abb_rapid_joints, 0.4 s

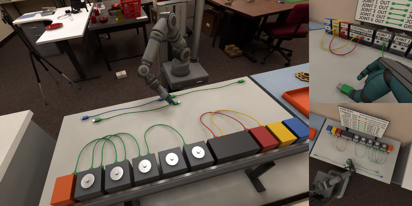R joints 67 22 22 105 48 62 -65, 424 -171 43, -3 57 -82, 100 6 1, 16, tips 13 19 105, 13 59 105, 5 36 62. Torso joints 389. Base. Camera 956 -328 611, -69 7 -72, 20 98 -9
MoveAbsJ [66.7,22.1,21.6,104.9,48.5,62.0,-64.8], vmax, fine, tool0;
g_MoveTo 15.6;
Set_thumb [12.8,19.4,104.7];
Set_index [12.7,59.0,105.5];
Set_middle [4.9,36.1,62.2];
Set_torso [389.0];
Set_base [0.0,0.0,0.0];

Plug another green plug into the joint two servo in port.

MoveAbsJ [66.3,24.1,22.0,108.9,50.4,57.4,-69.4], vmax, fine, tool0;
g_MoveTo 15.4;
Set_thumb [12.7,19.5,104.7];
Set_index [12.5,59.3,105.4];
Set_middle [4.8,36.5,61.9];
Set_base [-0.1,0.2,0.0];
